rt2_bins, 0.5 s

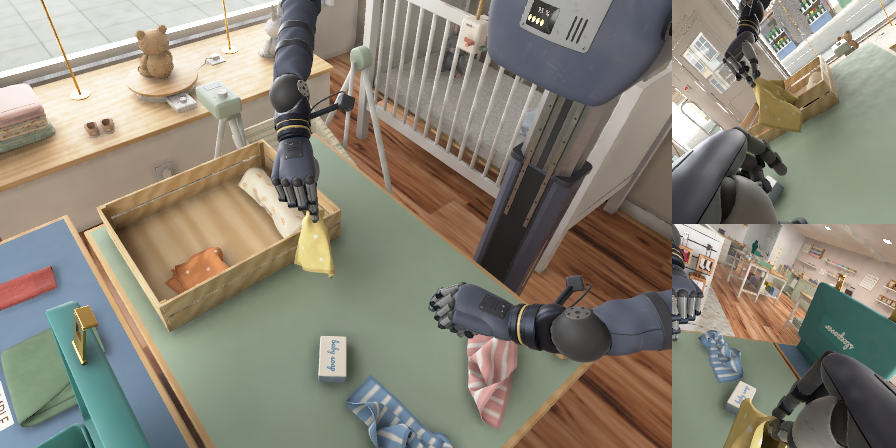R 504 -138 1006, 6 39 -92, 64 69 33, 0, tips 14 38 125, 17 51 126, 7 45 63, -10 43 56, -22 42 51. L 426 136 918, 10 -36 -93, -23 90 -38, 30, tips 15 -16 124, 15 -78 125, 7 -44 75, -10 -40 66, -22 -40 59. Base. Camera 872 329 1604, -46 -51 -72, -76 65 3

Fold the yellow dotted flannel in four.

0 123 130 100 128 127 128 255 128 128 128 128 128 128 128 128 128 128 128 128 128 128 128 128 128 128 128 128 128 176 128 128 128 128 128 128 128 128 128 128 128 128 128 128 128 128 128 128
